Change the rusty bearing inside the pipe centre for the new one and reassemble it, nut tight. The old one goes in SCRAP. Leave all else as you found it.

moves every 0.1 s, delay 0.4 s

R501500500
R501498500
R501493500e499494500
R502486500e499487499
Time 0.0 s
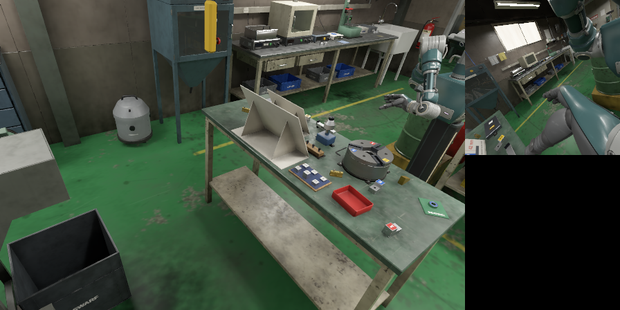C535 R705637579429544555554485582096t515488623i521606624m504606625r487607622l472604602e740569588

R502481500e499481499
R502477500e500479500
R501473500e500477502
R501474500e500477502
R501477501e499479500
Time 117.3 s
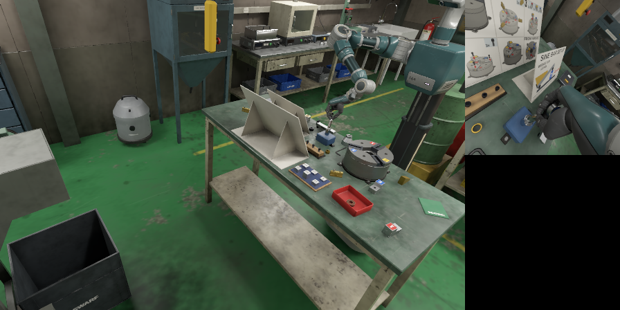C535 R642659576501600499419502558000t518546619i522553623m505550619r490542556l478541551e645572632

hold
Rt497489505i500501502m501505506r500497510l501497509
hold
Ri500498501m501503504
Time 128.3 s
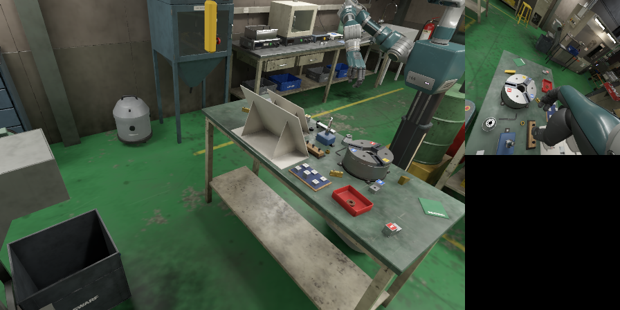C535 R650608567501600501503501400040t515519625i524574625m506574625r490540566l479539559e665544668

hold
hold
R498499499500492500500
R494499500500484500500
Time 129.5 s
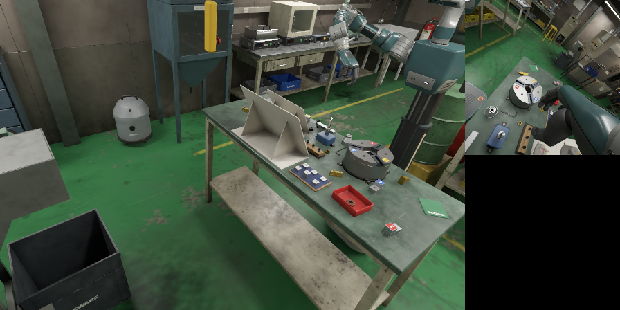C535 R639607569499600501562501422040t515519625i524574625m506574625r490540566l479539559e655554658

R481498503500456500500
R485498503501464501500
R486499504501468501500e502490464
R486499503501468501500e511472458
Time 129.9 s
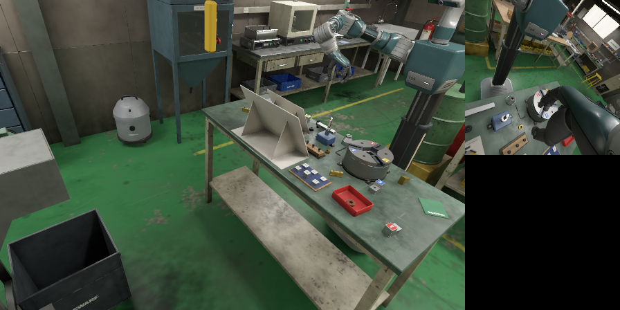C535 R629606570500600499599500486040t515519625i524574625m506574625r490540566l479539559e648557637

R485497502500467501500e517466455
R485496503500466502500e517473458
R482497504500462502500e513485468
R478498506500455502500e505496482
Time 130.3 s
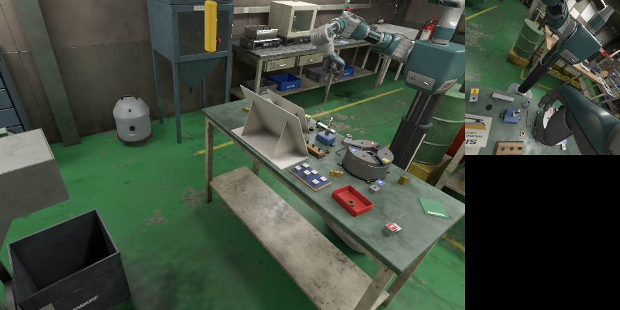C535 R621606571500600499591500541040t515519625i524574625m506574625r490540566l479539559e650553621

R472497507502452507500e504493497
R467498508503453517500e503488515
R465497508502456526500e502487532
R463498509501459531500e496498548
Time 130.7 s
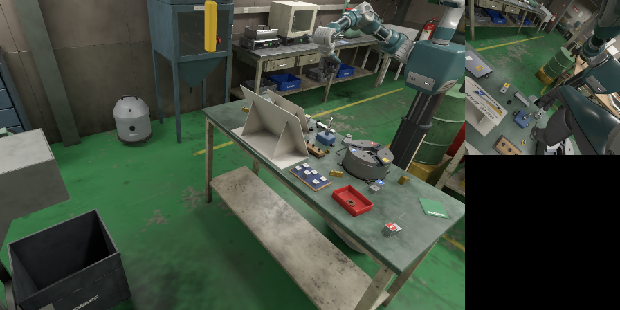C535 R612605573498600499553502585040t515519625i524574625m506574625r490540566l479539559e656545608

R464498509500464531500e491512554
R468499507500470527500e490520550
R476499504499477521500e493519539
R485498501499483516500e496515529
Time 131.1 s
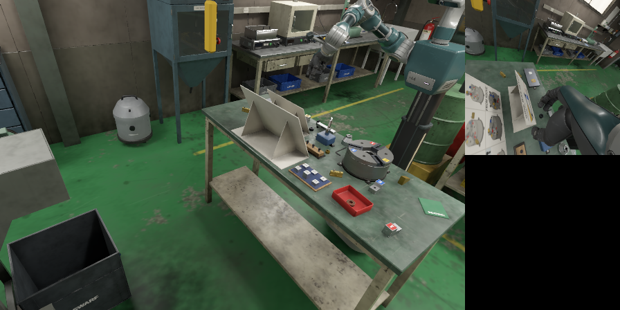C535 R597604576469595493499507600040t515519625i524574625m506574625r490540566l479539559e656540621

R493498499499490510500e497512519
R498498499499496505500
hold
hold
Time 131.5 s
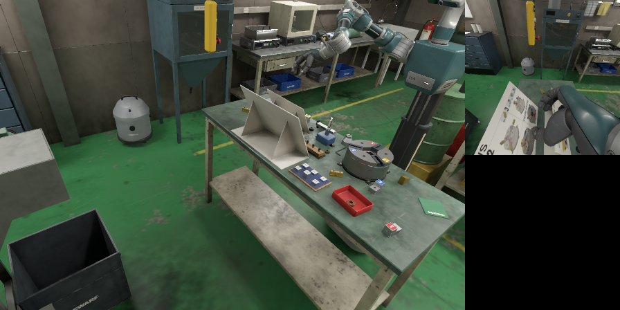C535 R584604578446581478463501593040t515519625i524574625m506574625r490540566l479539559e653547638

hold
R512502498500498500500
R524505496500497500500
R537507494500496500500
R545508492500494500500
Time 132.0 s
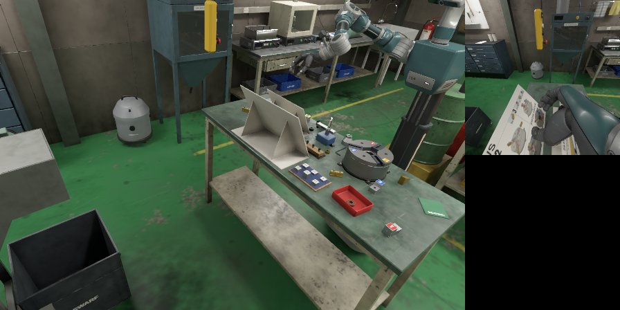C535 R583603578444579475460500592040t515519625i524574625m506574625r490540566l479539559e652549640

R551510491500493500500
R554512491500493500500
R555513491500493500500
R555512490500493499500
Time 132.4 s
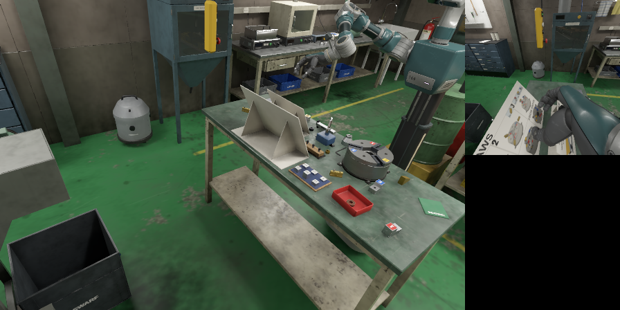C535 R594606576445579472455500589040t515519625i524574625m506574625r490540566l479539559e653548643

R551511490500493499500e502499492
R546510491500494500500e502498489
R536508494500496500500
R526505496500497499500
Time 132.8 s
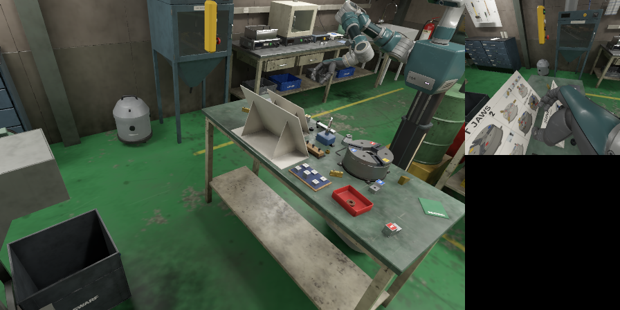C535 R617611573448578466446500584040t515519625i524574625m506574625r490540566l479539559e653547643

R514503497
hold
hold
hold
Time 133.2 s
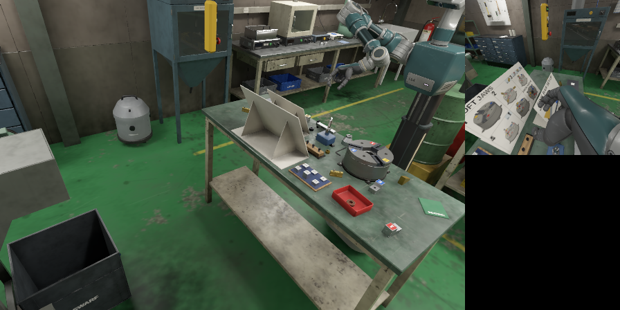C535 R634615570450578463440500580040t515519625i524574625m506574625r490540566l479539559e654547638

hold
B500499501
B499496501
B498493502
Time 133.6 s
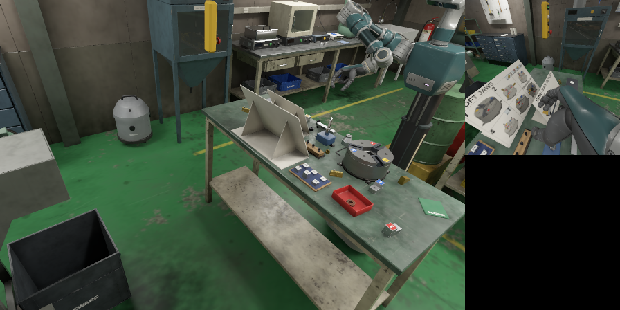C535 R636616570452579462439501579040t515519625i524574625m506574625r490540566l479539559e654547638

B497490502
B497487503
B496484504
B495481506
B494478506
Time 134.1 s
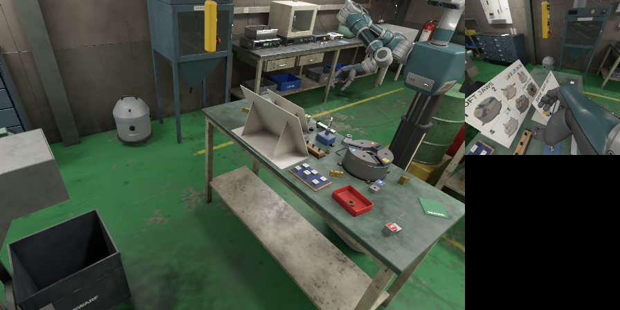C535 R636616572452579462439501579040t515519625i524574625m506574625r490540566l479539559e653547640

B494476507
B493473507
B493471508
B492468508
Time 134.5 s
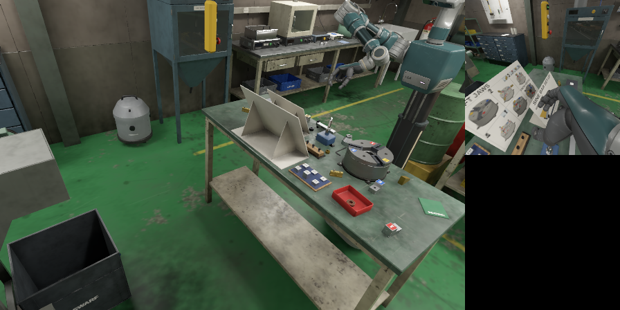C535 R634616577452579461438501578040t515519625i524574625m506574625r490540566l479539559e651547646

B491466509
B490463510
B490461511
B490459511
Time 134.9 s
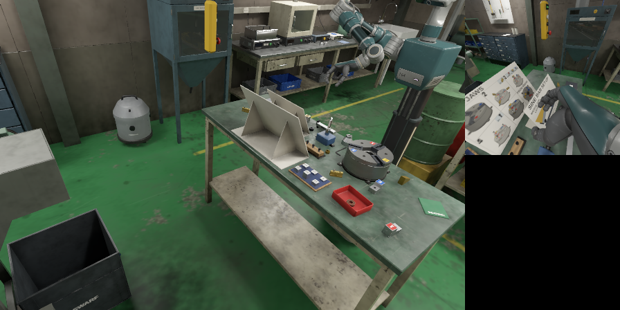C535 R632616587453579460436501577040t515519625i524574625m506574625r490540566l479539559e647547656

B490457512
B489455512
B488453513
B487451513
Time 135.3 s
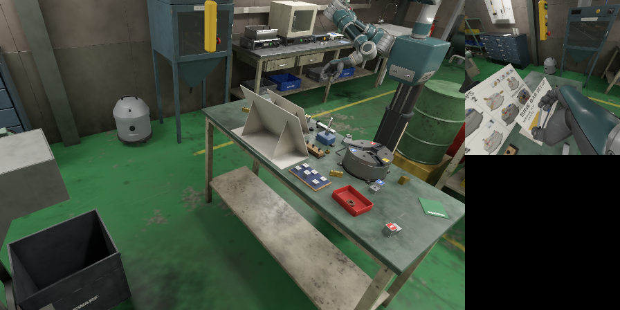C535 R629616598454579459434501575040t515519625i524574625m506574625r490540566l479539559e641547669

B487449514
B487448514
B487447514
B487446514
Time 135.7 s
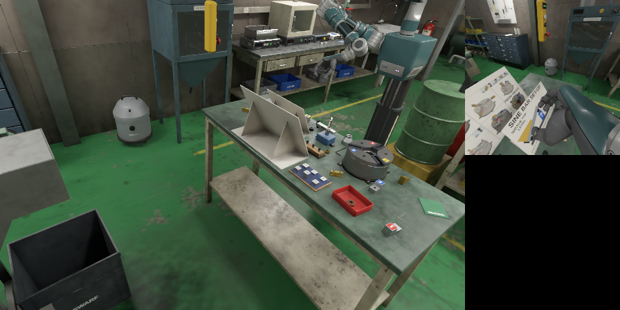C535 R624616613456579457431501572040t515519625i524574625m506574625r490540566l479539559e634547684

B487444515
B486443515
B486443515
B486443515
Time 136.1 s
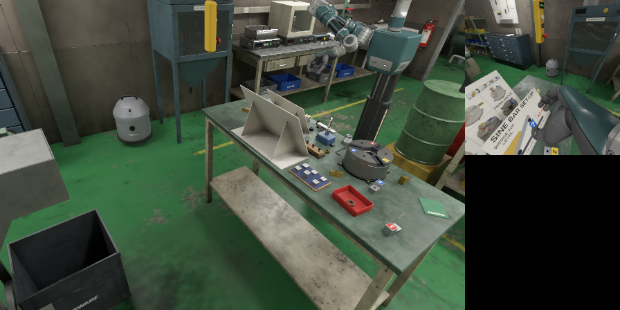C535 R617616632458579455428501569040t515519625i524574625m506574625r490540566l479539559e625547702

B486442516
B485441516
B485441516
B486442516
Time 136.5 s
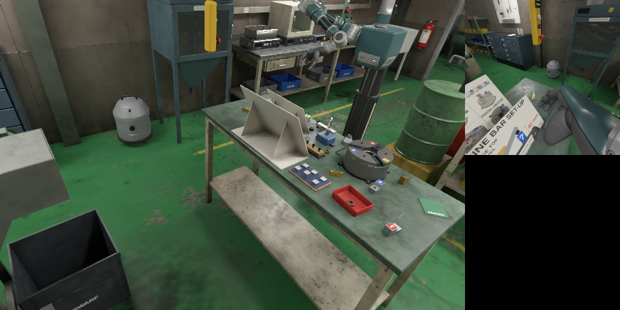C535 R611616647460579454425501566040t515519625i524574625m506574625r490540566l479539559e614547720

B486442516
B486442516
B485442516
B486443515
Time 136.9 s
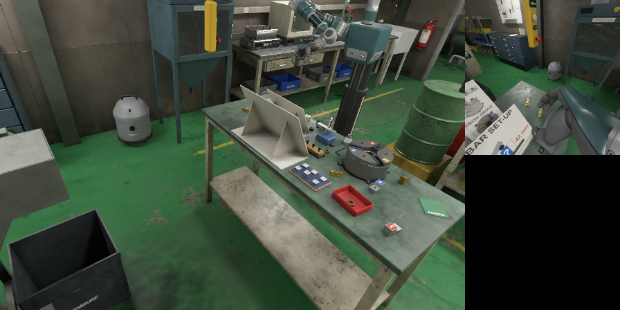C535 R603616665462579452422501563040t515519625i524574625m506574625r490540566l479539559e602547737

B486443515
B486444515
B486445515
B487447514
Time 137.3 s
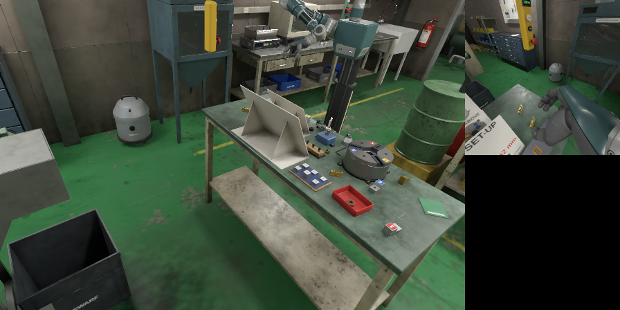C535 R594616682464579450419501559040t515519625i524574625m506574625r490540566l479539559e590547754

B487448514
B488449514
B488450513
B488452513
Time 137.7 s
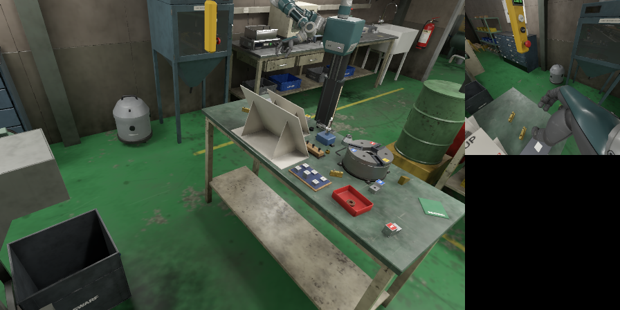C535 R583616700467579448416501555040t515519625i524574625m506574625r490540566l479539559e577547770

B488454512
B489457512
B490459511
B490460511
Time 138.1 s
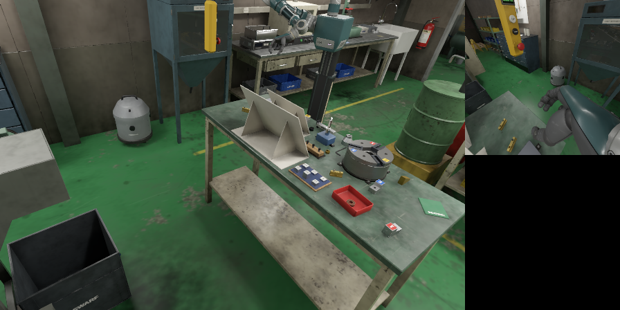C535 R575616713469579447414501552040t515519625i524574625m506574625r490540566l479539559e565547784

B490462510
B491465510
B492468509
B492470508
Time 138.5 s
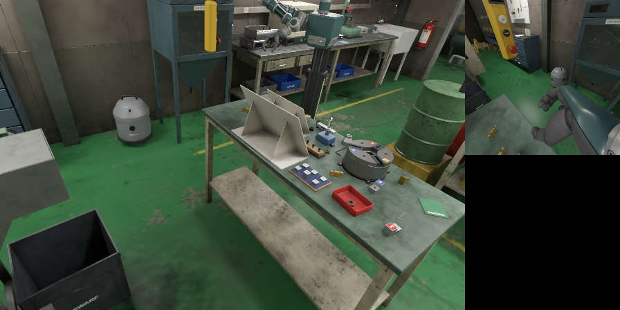C535 R567616725471579446413501549040t515519625i524574625m506574625r490540566l479539559e555547795

B493472507
B494475507
B494478506
B495480505
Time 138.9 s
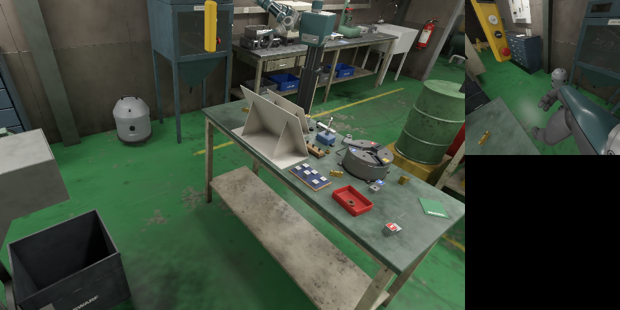C535 R560616734472579445411501546040t515519625i524574625m506574625r490540566l479539559e546547804

B496483504
B497486504
B497489503
B498492503
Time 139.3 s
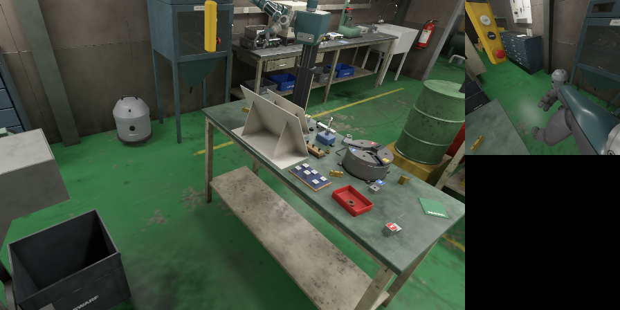C535 R555616740473579445411501545040t515519625i524574625m506574625r490540566l479539559e540547810

B498495502
hold
hold
hold
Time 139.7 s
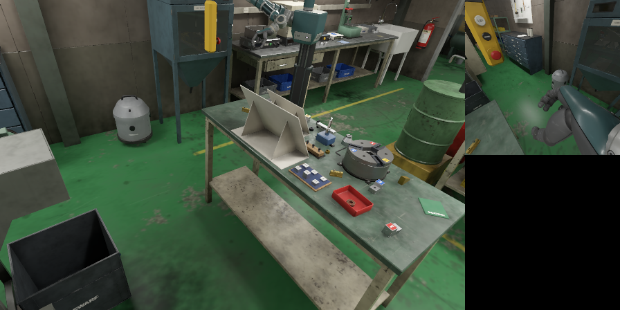C535 R552616744474579444410501544040t515519625i524574625m506574625r490540566l479539559e537547813

hold
hold
hold
hold
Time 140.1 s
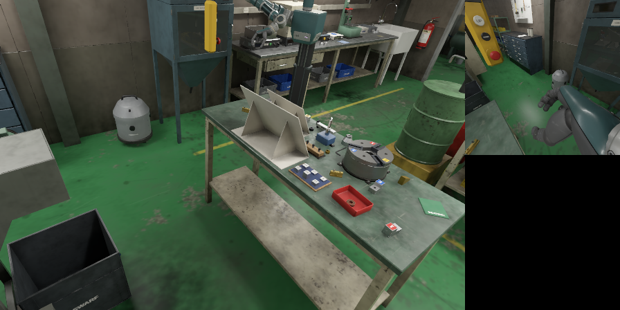C535 R552616744474579444410501543040t515519625i524574625m506574625r490540566l479539559e537547813

hold
B500499500
B501495500
B503489500
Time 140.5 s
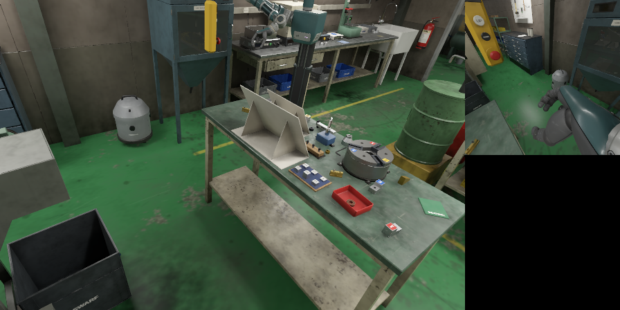C535 R552616744474579444410501543040t515519625i524574625m506574625r490540566l479539559e537547813

B505481500
B507475500
B508469500
B509464500
B511460500
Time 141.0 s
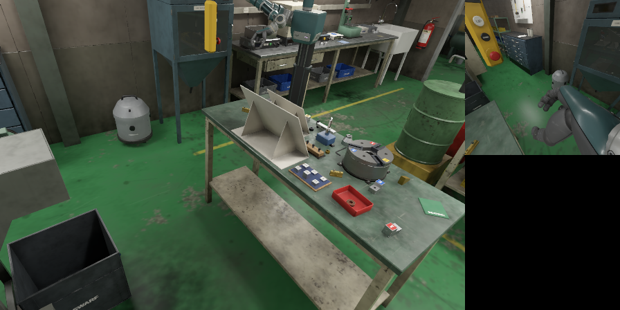C535 R548615746474579444410501543040t515519625i524574625m506574625r490540566l479539559e533547815

B512456500
B513453500
B513450500
B513448500
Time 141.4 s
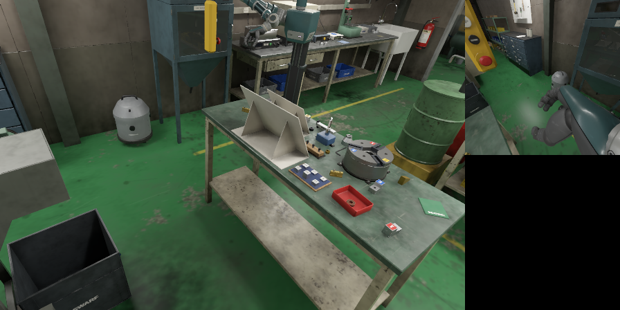C535 R533616752474579444410501543040t515519625i524574625m506574625r490540566l479539559e519547821

B514446500
B514446500
B514446500
B514448500
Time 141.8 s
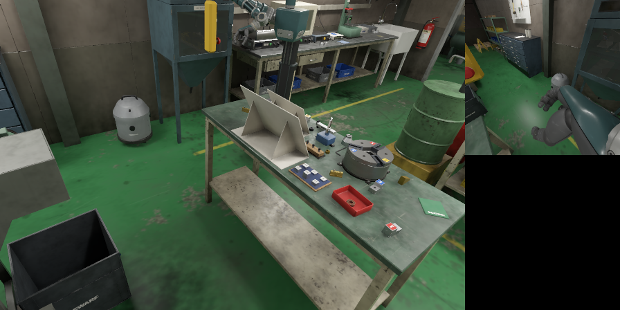C535 R513616759474579444410501543040t515519625i524574625m506574625r490540566l479539559e498547828

B513450500
B512453500
B511456500
B511460500
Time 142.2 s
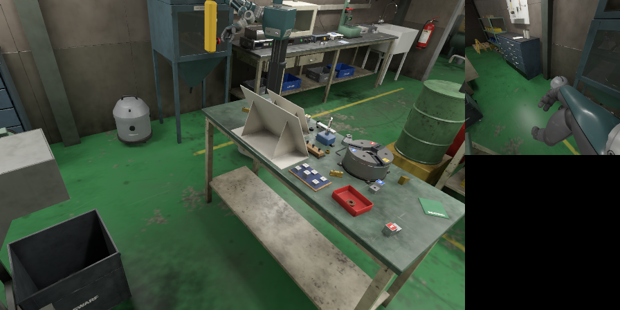C535 R494616767474579444410501543040t515519625i524574625m506574625r490540566l479539559e476547837

B510465500
B508470500
B506476500
B505482500
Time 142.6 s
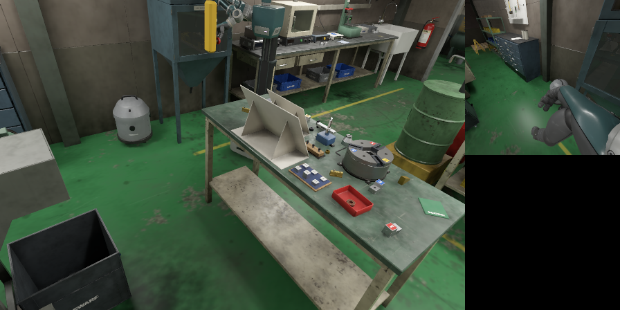C535 R475616775474579444410501543040t515519625i524574625m506574625r490540566l479539559e458547844

B503488500
hold
B501498500
B504499500
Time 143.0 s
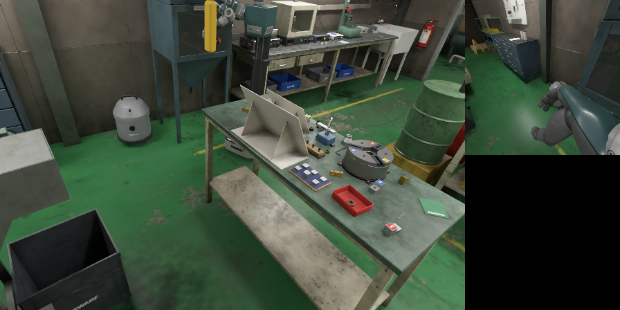C535 R463616779474579444410501543040t515519625i524574625m506574625r490540566l479539559e448547848

B508497500
B513495499
B517493499
B520491500
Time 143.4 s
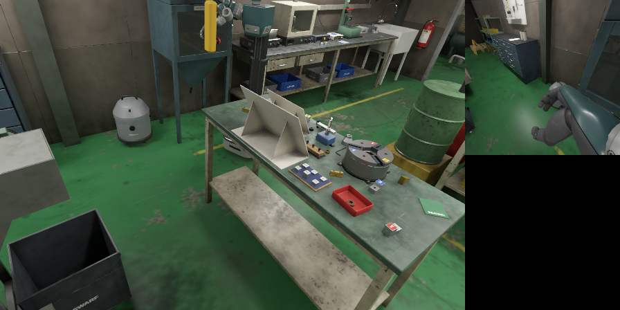C535 R461615780474579444410501543040t515519625i524574625m506574625r490540566l479539559e446547848

B523490500
B526489500
B529488499
B532487499
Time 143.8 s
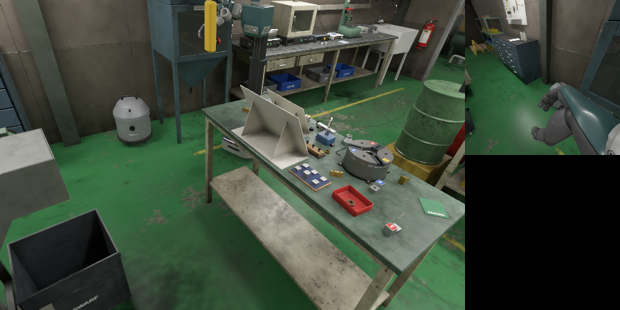C535 R454616776474579444410501544040t515519625i524574625m506574625r490540566l479539559e440547845

B535486499
B538485500
B541483500
B544482499
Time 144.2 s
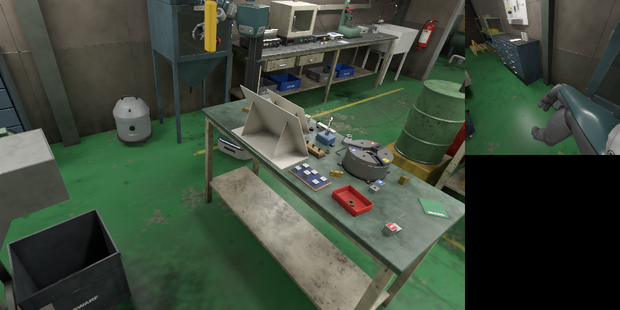C535 R445616770474579444410501544040t515519625i524574625m506574625r490540566l479539559e428547838

B546481499
B548481499
B550480499
B552479499
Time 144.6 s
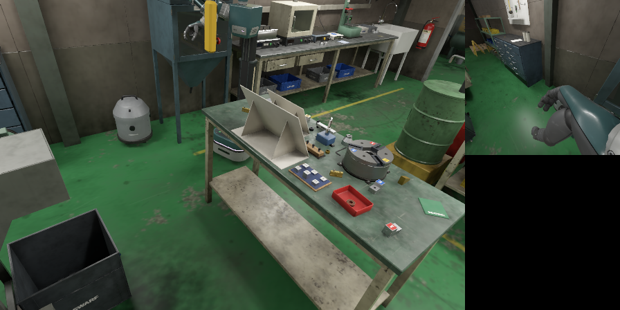C535 R427616760474579445410501544040t515519625i524574625m506574625r490540566l479539559e413547829

B553478499
B554477499
B556477499
B557477499
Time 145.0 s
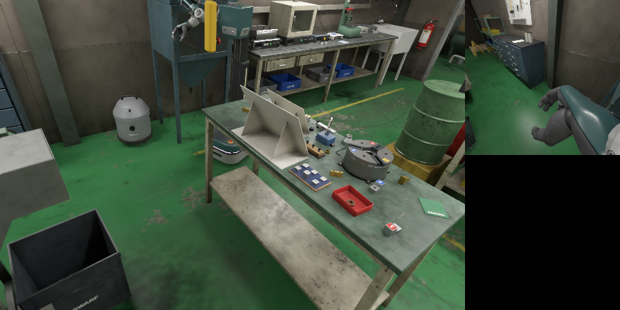C535 R410616750474579445410501544040t515519625i524574625m506574625r490540566l479539559e393547817

B557477499
B557477499
B558477499
B558476498
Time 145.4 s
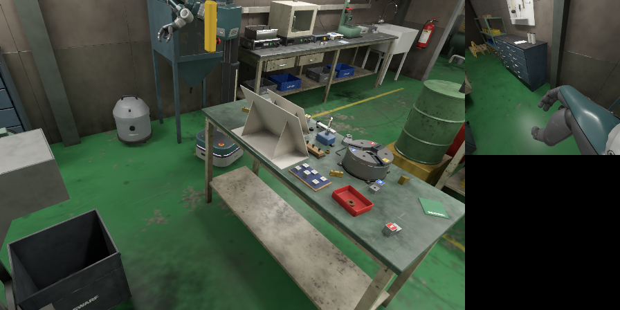C535 R388616737473579445410501544040t515519625i524574625m506574625r490540566l479539559e371547804

B557476499
B556477499
B556477499
B555478499
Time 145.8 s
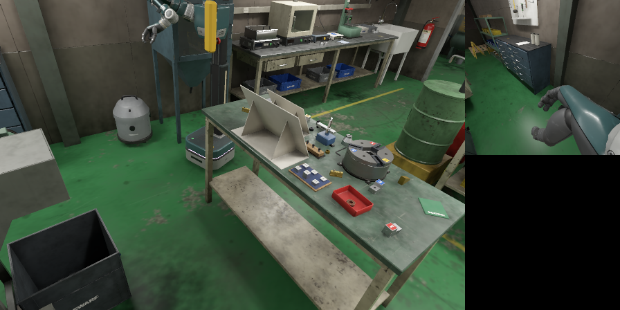C535 R365616723473579445411501545040t515519625i524574625m506574625r490540566l479539559e348547791

B553478499
B551479499
B550479499
B548481499
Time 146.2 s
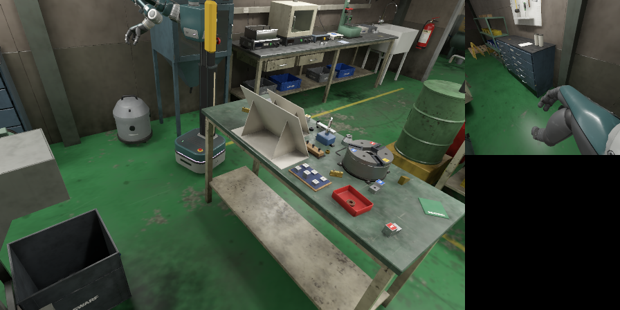C535 R340616709473579445411501545040t515519625i524574625m506574625r490540566l479539559e326547778

B546482499
B544482499
B541483499
B538484499
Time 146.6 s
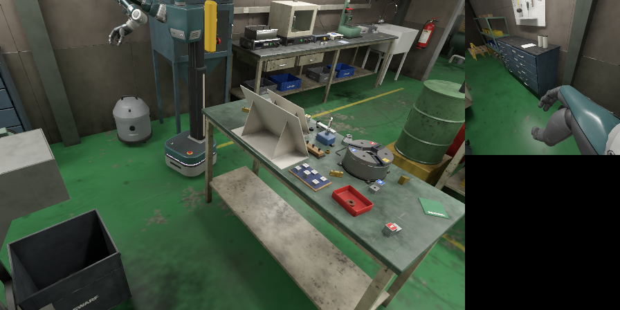C535 R322616699473579445411501545040t515519625i524574625m506574625r490540566l479539559e306547766

B535486499
B533487500
B530488500
B526489500
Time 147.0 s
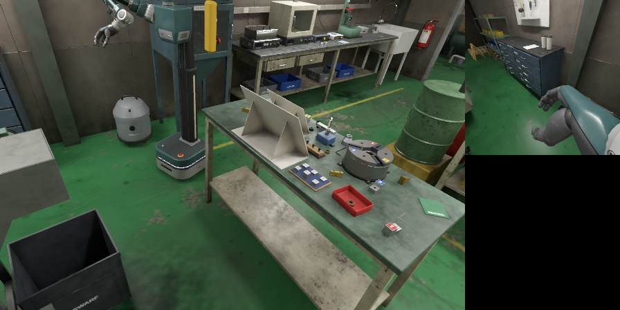C535 R302616688473579445411501546040t515519625i524574625m506574625r490540566l479539559e290547757

B522491499
B519492499
B516494500
B512495500
